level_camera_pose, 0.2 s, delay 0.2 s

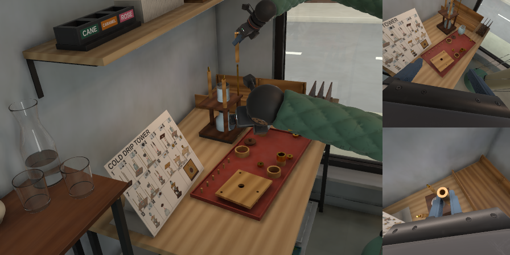R 163 487 1636, -53 70 47, 67 0 75, 17. L 129 496 891, -2 64 77, 100 0 3, 110. Camera 927, -4 49 87, 100 9 0
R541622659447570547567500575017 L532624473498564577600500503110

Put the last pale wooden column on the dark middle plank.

R541629659447570547567500575000
